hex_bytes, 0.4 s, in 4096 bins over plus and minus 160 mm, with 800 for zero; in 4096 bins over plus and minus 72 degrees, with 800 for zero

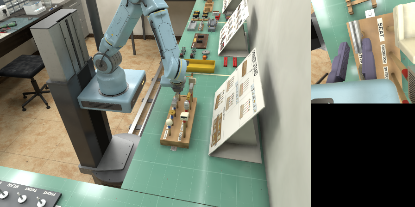R 69 630 914, 14 85 52, 97 -1 -25, 23. Base. Camera 743, -4 61 79, 100 7 0

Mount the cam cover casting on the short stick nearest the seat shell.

82E8217C0800800800AD1800800800
